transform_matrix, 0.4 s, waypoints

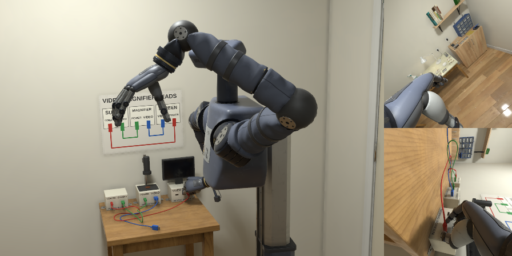R 120 -719 46, 21 -77 -61, 98 18 12, 11, tips 14 28 124, 15 65 126, 6 44 69, -10 41 62, -22 40 55. L 337 401 659, 0 0 -100, -100 0 0, 96, tips 15 12 123, 21 -106 124, 4 -106 125, -13 -107 122, -28 -104 102. Base. Camera 348 1544 880, -11 -97 -21, -99 12 -3
right matrix: -0.012 0.977 0.214 0.120 0.618 0.175 -0.766 -0.719 -0.786 0.123 -0.606 0.046; gripper: 0.011; thumb: 0.014 0.028 0.124; index: 0.015 0.065 0.126; middle: 0.006 0.044 0.069; ring: -0.010 0.041 0.062; little: -0.022 0.040 0.055
left matrix: 0.001 -1.000 0.001 0.337 -1.000 -0.001 0.001 0.401 -0.001 -0.001 -1.000 0.659; gripper: 0.096; thumb: 0.015 0.012 0.123; index: 0.021 -0.106 0.124; middle: 0.004 -0.106 0.125; ring: -0.013 -0.107 0.122; little: -0.028 -0.104 0.102
base: 0.000 0.000 0.000

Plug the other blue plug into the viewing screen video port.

right matrix: -0.012 0.977 0.214 0.118 0.618 0.175 -0.766 -0.710 -0.786 0.123 -0.606 0.053; index: 0.016 0.065 0.126; middle: 0.007 0.043 0.074; ring: -0.010 0.041 0.064; little: -0.021 0.038 0.058
left matrix: 0.001 -1.000 0.001 0.337 -1.000 -0.001 0.000 0.402 0.000 -0.001 -1.000 0.659
